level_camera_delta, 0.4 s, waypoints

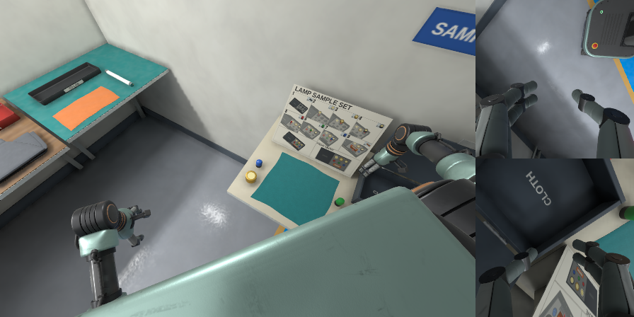R 574 713 399, 0 100 0, -90 0 -43, 55, tips 0 -36 145, 12 35 146, -12 36 146. L -347 682 155, -6 99 14, 34 15 -93, 53, tips 0 36 146, 12 -35 146, -12 -35 146. Base. Head -20 57. Camera 808, 0 84 54, 100 0 0

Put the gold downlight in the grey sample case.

R343500501500517500515t500492500i500508500m500507500 L500500500500500500501t500500500i500500500m500500500 B500500500
